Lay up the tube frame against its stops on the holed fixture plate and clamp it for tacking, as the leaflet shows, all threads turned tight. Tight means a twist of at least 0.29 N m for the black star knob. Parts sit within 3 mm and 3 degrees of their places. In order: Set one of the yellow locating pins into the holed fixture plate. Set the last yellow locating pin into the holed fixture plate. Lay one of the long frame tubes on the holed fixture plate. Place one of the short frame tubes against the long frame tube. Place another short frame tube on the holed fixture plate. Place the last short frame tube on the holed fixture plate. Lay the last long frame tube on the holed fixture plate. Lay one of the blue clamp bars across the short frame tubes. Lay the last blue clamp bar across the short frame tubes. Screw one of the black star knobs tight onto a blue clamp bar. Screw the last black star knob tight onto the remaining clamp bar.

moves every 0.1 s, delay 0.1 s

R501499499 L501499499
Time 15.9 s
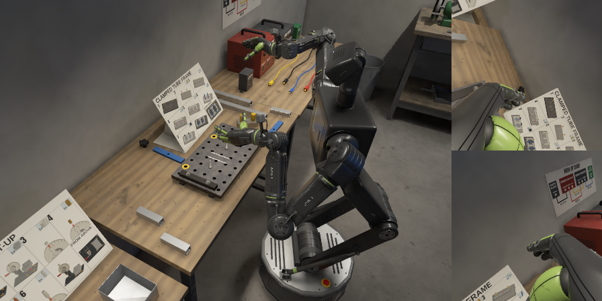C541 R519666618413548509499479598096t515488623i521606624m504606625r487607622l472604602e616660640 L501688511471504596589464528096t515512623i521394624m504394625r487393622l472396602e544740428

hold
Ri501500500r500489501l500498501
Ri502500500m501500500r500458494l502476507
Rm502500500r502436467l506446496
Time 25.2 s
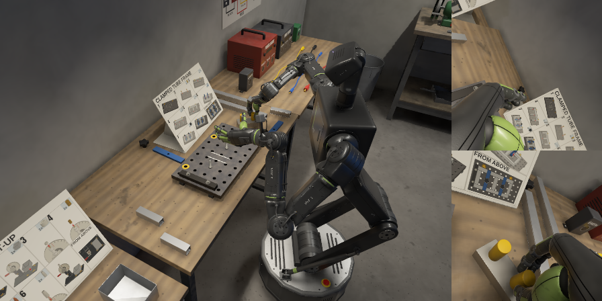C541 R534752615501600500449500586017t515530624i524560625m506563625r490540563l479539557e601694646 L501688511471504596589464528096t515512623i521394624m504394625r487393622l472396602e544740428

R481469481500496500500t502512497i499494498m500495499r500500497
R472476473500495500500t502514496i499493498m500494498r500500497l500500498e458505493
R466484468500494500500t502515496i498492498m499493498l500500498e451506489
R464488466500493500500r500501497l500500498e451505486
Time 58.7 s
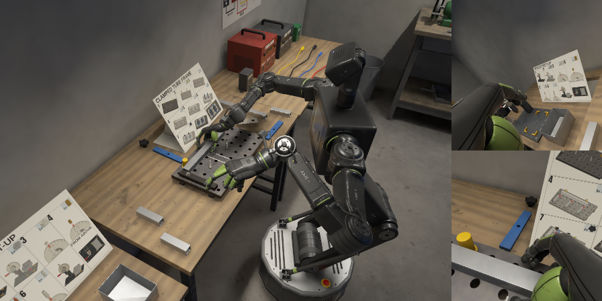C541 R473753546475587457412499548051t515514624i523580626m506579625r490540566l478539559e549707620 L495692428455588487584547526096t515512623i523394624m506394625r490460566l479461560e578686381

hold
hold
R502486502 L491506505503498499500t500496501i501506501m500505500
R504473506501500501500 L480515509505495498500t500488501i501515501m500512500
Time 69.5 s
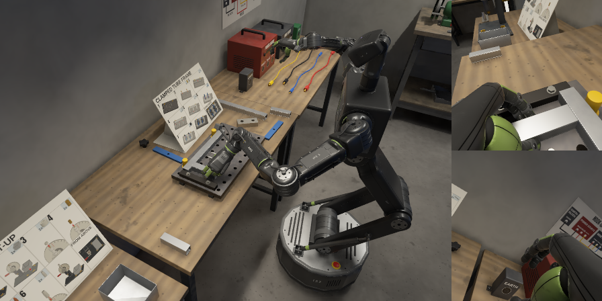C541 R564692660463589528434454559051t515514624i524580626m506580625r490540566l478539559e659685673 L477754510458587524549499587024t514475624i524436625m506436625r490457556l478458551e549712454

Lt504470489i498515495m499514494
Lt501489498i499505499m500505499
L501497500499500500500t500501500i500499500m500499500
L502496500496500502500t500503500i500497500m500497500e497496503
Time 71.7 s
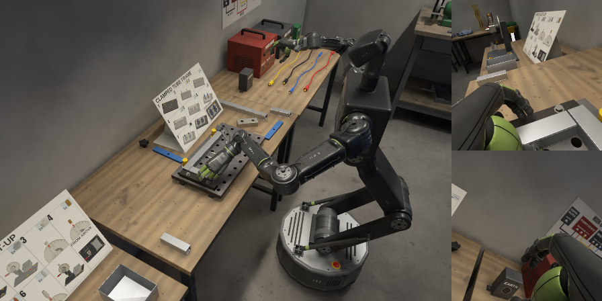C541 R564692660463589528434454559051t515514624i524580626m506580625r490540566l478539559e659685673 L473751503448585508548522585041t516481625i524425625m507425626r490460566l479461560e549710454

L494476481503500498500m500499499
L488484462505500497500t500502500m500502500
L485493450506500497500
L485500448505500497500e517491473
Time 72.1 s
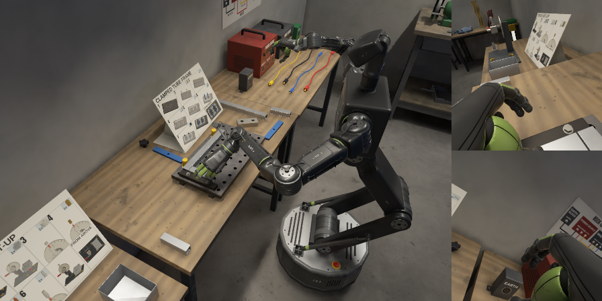C541 R564692660463589528434454559051t515514624i524580626m506580625r490540566l478539559e659685673 L470743495450586510548518586051t515486624i524421625m506419625r490460566l479461560e551706448

L485503447504500497500e516489476
L486503448504500498500
L486504447503500499500
L487504447503500499500
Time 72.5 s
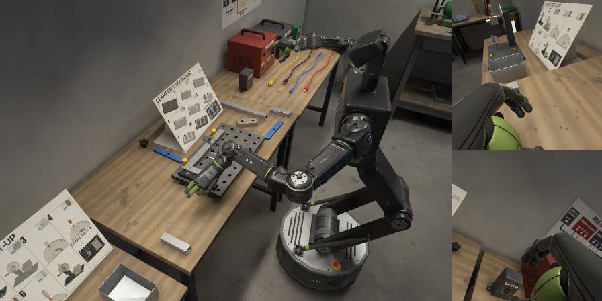C541 R564692660463589528434454559051t515514624i524580626m506580625r490540566l478539559e659685673 L464744473454587516549509587051t515486625i524421625m506420625r490460566l479461560e558702438

L487504448503500498500
L487504448502500499500
L487505448502500499500
L488506449502500499500
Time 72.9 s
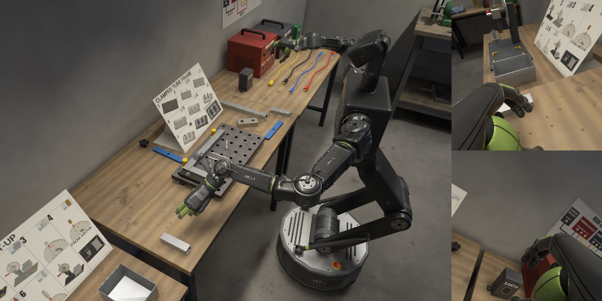C541 R564692660463589528434454559051t515514624i524580626m506580625r490540566l478539559e659685673 L457746450456588520549505587051t515486625i524421625m506420625r490460566l479461560e562701433

L488508451502500499500e498499503
L490513456502500499500e493501507
L493517472
L498519488
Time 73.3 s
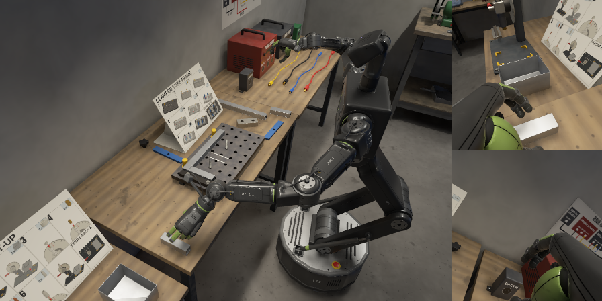C541 R564692660463589528434454559051t515514624i524580626m506580625r490540566l478539559e659685673 L452751429458588524549500587051t515486625i524421625m506420625r490460566l479461560e561701434

L500512497
L501503499
hold
hold
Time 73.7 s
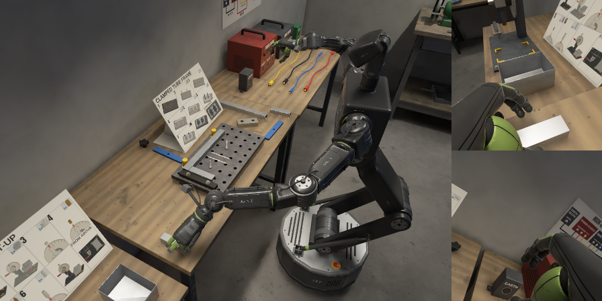C541 R564692660463589528434454559051t515514624i524580626m506580625r490540566l478539559e659685673 L451756425458588524549500587051t515486625i524421625m506420625r490460566l479461560e560704436

hold
L501499501
L501499502
L501499502
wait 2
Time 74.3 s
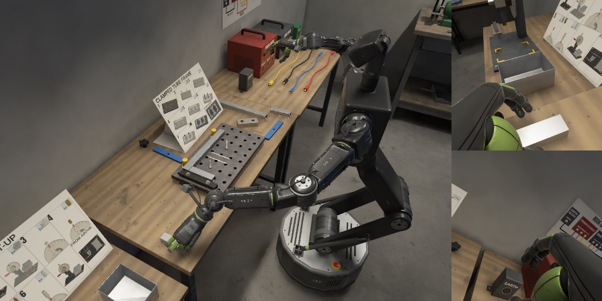C541 R564692660463589528434454559051t515514624i524580626m506580625r490540566l478539559e659685673 L451756426458588523549500587051t515486625i524421625m506420625r490460566l479461560e560704436

L501501501t500495500i500505501m500505500
L501505501
L501508500t500495500i500505500m500505500
L501509500t500495500i500506500m500505500
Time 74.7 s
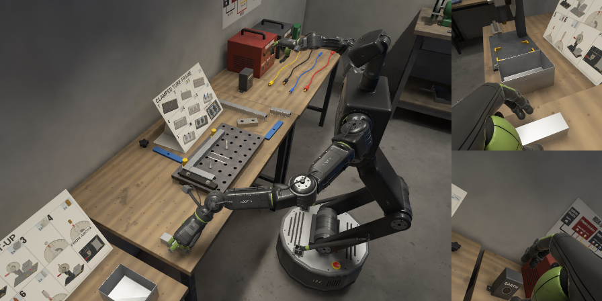C541 R564692660463589528434454559051t515514624i524580626m506580625r490540566l478539559e659685673 L451758426458588523549500587043t515482625i524425626m506424625r490460566l479461560e560704436

L501509501501500500500t500495500i500507500m500505500
L501509500m500505500
L501506500t500495500i500507500m500505500
L501503500t500495500i500507500m500505500
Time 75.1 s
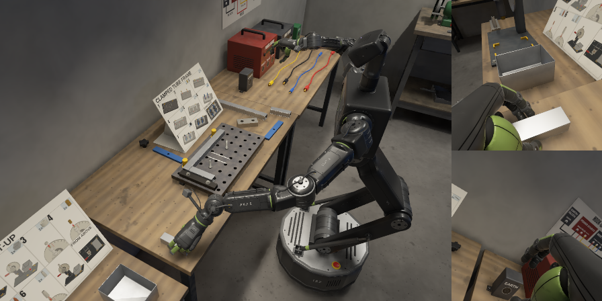C541 R564692660463589528434454559051t515514624i524580626m506580625r490540566l478539559e659685673 L451763426458588524549499587032t515478625i524432626m506430625r490460566l479461560e559706438

Lt500495500i500502500m500505500
L501500501t500499500m500505500
Lt500491498i499507498m500504499
Lt502476492i498516495m500510495r500500498l500499498
Lt503463485i497522493m499516492r500500497l501500497
Lt504461482i497523491m499518491l501499497
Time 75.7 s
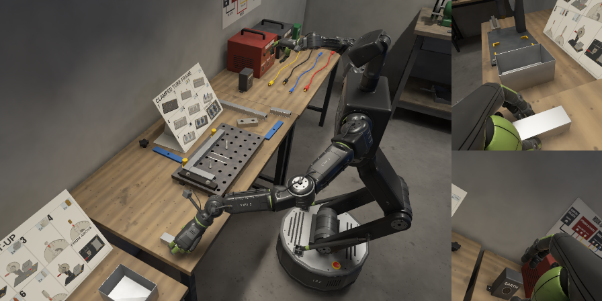C541 R564692660463589528434454559051t515514624i524580626m506580625r490540566l478539559e659685673 L451764426458588524549500587025t516474625i524435626m506434625r490460565l478461559e559707438

L501498500t504461483m499518492r500500497l501499497
L501492500i496523491r500500497
L501484502l500500498
L503472508i495522492r500500497l500500498
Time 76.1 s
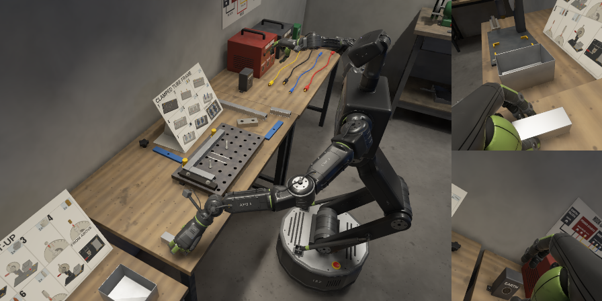C541 R564692660463589528434454559051t515514624i524580626m506580625r490540566l478539559e659685673 L451762426458588524549499587024t514474624i526436626m506434625r490460561l479460555e559706438

L507463516
L511464528r500499497l500499498
L515469538e507488490
L516474545e503489494
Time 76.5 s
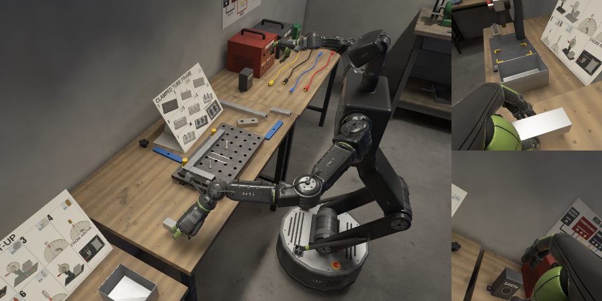C541 R564692660463589528434454559051t515514624i524580626m506580625r490540566l478539559e659685673 L454749435458588524549500587024t514474625i525436626m506434625r490459558l479459553e562702433

L516476546t507461483r500499498l500499498
L517477547
L517476547
L517477547t506461482r499499499
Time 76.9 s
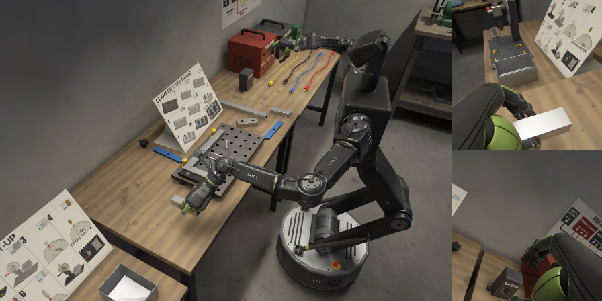C541 R564692660463589528434454559051t515514624i524580626m506580625r490540566l478539559e659685673 L461740455458588524549500587024t515474625i525436626m506435625r490458556l478458551e564699431

L517478548
L518480549
L518482550e485496515
L518486549e484497517
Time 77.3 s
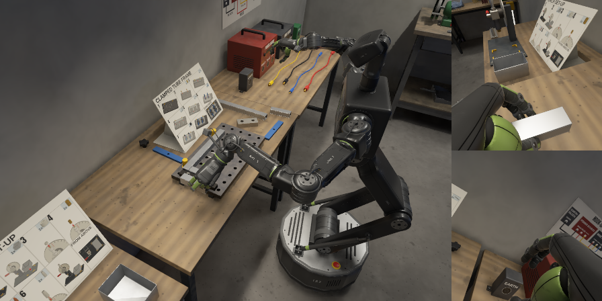C541 R564692660463589528434454559051t515514624i524580626m506580625r490540566l478539559e659685673 L468731475458588524549500587024t515474624i525436626m506435625r490457556l478458551e560698435

L519489550e482499521
L520493551e482501523
L519496551
L519503549
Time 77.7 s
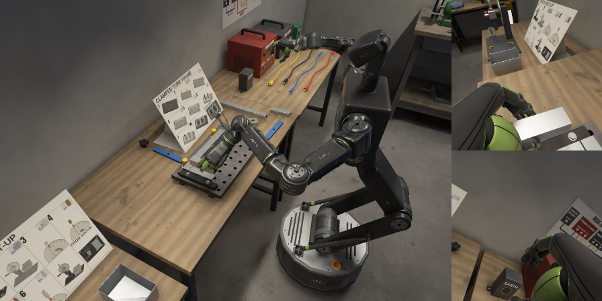C541 R564692660463589528434454559051t515514624i524580626m506580625r490540566l478539559e659685673 L476728496458588524549500587024t515474624i525436626m506435625r490457556l478458551e553697443

L520509548
L520513547
L519516546t507461483i495523491e486509533
L519519545e488510534
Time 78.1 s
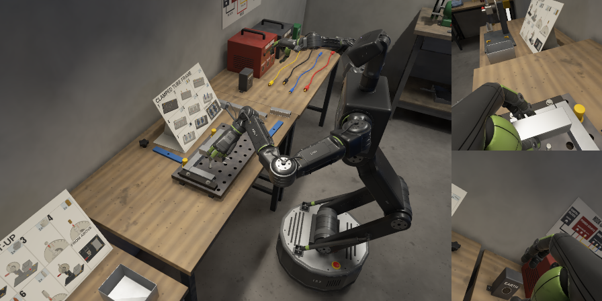C541 R564692660463589528434454559051t515514624i524580626m506580625r490540566l478539559e659685673 L484732517458588524549500587024t515474624i525436626m506435625r490457556l478458551e546701456

L518520542e490512535
L516525534e494514529
L511528524
L506526512
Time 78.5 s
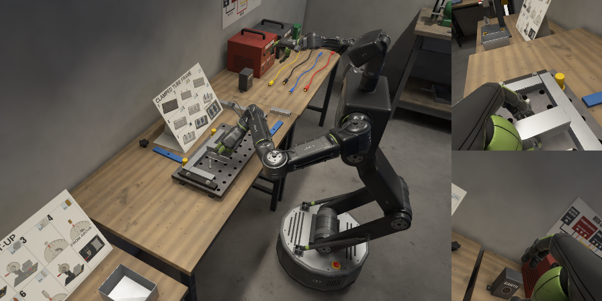C541 R564692660463589528434454559051t515514624i524580626m506580625r490540566l478539559e659685673 L491743534458588523549500587024t517474624i523435626m506435625r490457556l478458551e542707470

L503520503500501500500
L502511499
hold
hold
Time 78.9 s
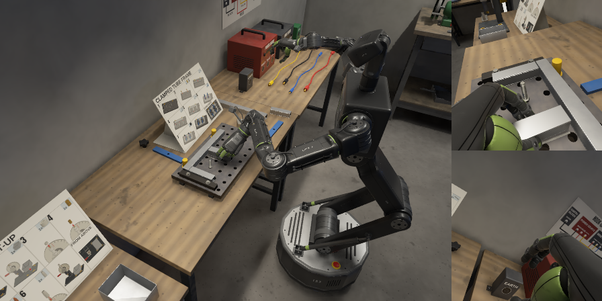C541 R564692660463589528434454559051t515514624i524580626m506580625r490540566l478539559e659685673 L492751536458588524550500587024t517474624i523435626m506436625r490457556l478458551e542711473

hold
hold
Lt504461483i497523491m500516493
L500498497
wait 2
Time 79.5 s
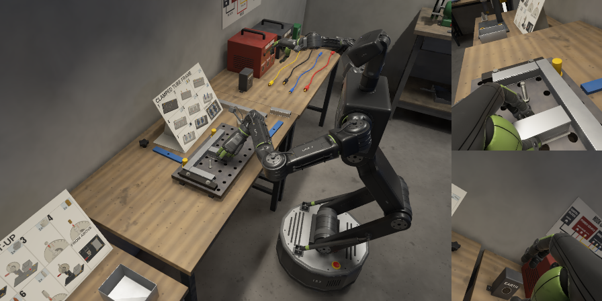C541 R564692660463589528434454559051t515514624i524580626m506580625r490540566l478539559e659685673 L492751536458588524550500587024t516474624i523435626m506435625r490457556l478458551e542711473

hold
L499503500500501502500
L497507501500502503500
L497507501500501502500
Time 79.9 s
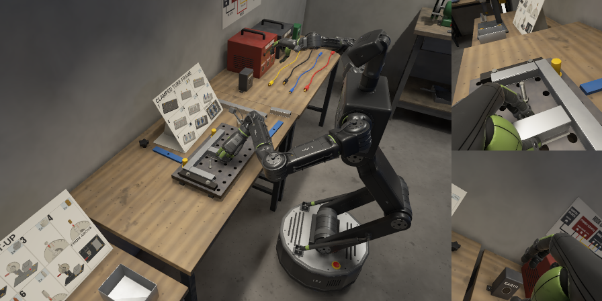C541 R564692660463589528434454559051t515514624i524580626m506580625r490540566l478539559e659685673 L492752536457587524551501586024t516474624i523435626m507435625r490457556l478458551e542712473

L497503501
L497500501
L497499501
L498499500
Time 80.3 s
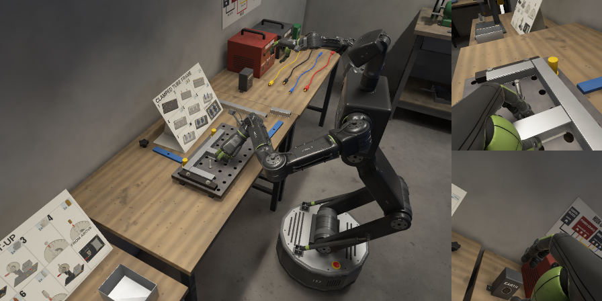C541 R564692660463589528434454559051t515514624i524580626m506580625r490540566l478539559e659685673 L490754537456587524551502586024t516474624i523435626m507435625r490457556l478458551e543713473

hold
Lt503461482
hold
Lt502470489i498517494m499513495
Lt501489498i500506499m500504499
Lt500501500i500499500m500499500
Lt501503500i500497500m500497500
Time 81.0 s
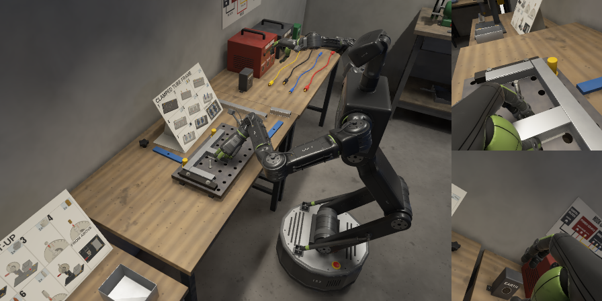C541 R564692660463589528434454559051t515514624i524580626m506580625r490540566l478539559e659685673 L490753537456587524551502586025t515475625i523435626m506435625r490457556l478458551e542713474

Lt501504500i499495500m500495500
Lt500513499i500484499m500484499r500500503l500502504
Lt499511499i500487499m500488500r500501503l500501503
Lt499507500i501492499r500502507l501502506
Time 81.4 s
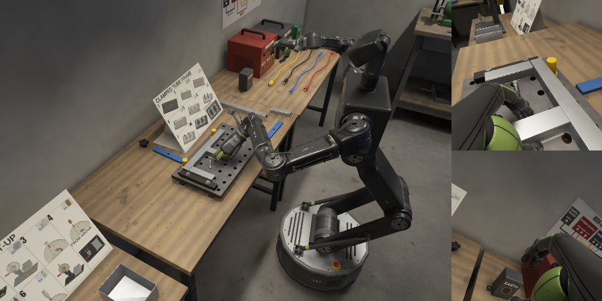C541 R564692660463589528434454559051t515514624i524580626m506580625r490540566l478539559e659685673 L489754537456587524551502586044t516483624i523424626m506424625r490458557l478459552e542713474

Lt500501500m500499500r500501504l501500503
Lt500499500i501501500l500500503
Lr500500502l500500502
Lt500499500
Lr500500502
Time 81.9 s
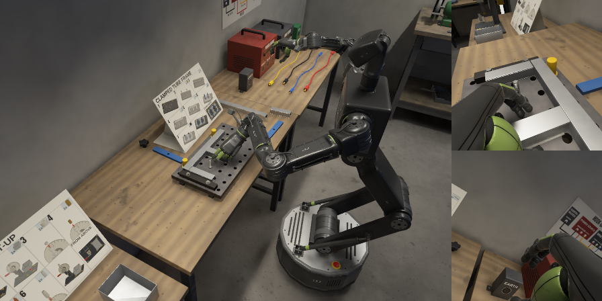C541 R564692660463589528434454559051t515514624i524580626m506580625r490540566l478539559e659685673 L489753537456587524551502586051t515486624i524420625m506420625r490459563l478460558e542713474

Lr500500502l501500501
hold
L501492498
L502481496499501500500r500501501l500501501
L504469490497503500500e497482490
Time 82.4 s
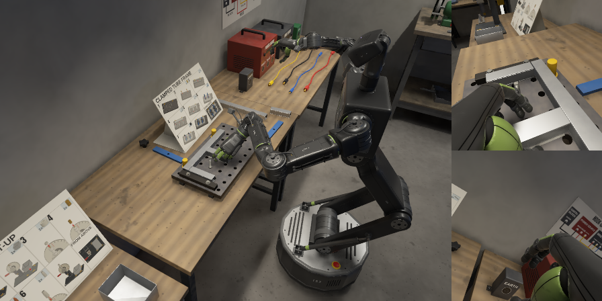C541 R564692660463589528434454559051t515514624i524580626m506580625r490540566l478539559e659685673 L489751537456587524551502586050t515486624i524421625m506421625r490459565l479460559e542712474

L507463482495506499500e499477481
L510461474492509499500e502476474
L512462468490511499500e506477468
L513465465489511499500e509477466
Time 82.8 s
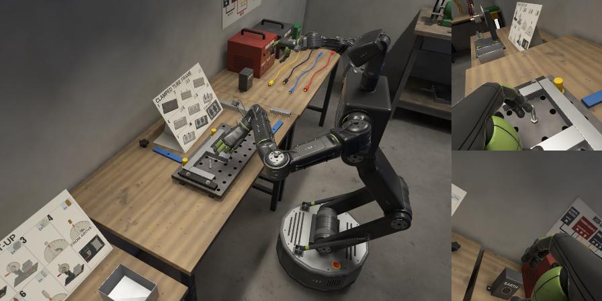C541 R564692660463589528434454559051t515514624i524580626m506580625r490540566l478539559e659685673 L493736528459589520560509580050t515486624i524421625m506421625r490460566l478461560e542704466

L514465465489511500500
L514465466489511501500
L514465466490511501500
L514465465490510501500
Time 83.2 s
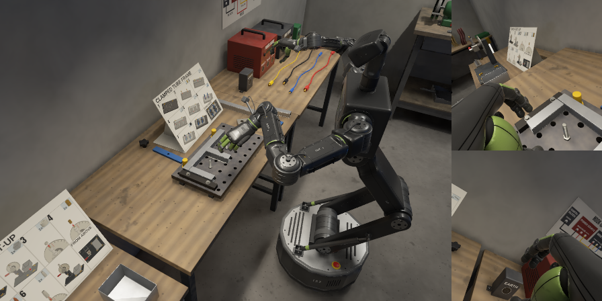C541 R564692660463589528434454559051t515514624i524580626m506580625r490540566l478539559e659685673 L499721513461591512572522566050t515486624i524421625m506421625r490460566l478461560e547695451

L514465465489510502500
L514465465489510503500
L514466466490510503500
L515467466491510503500
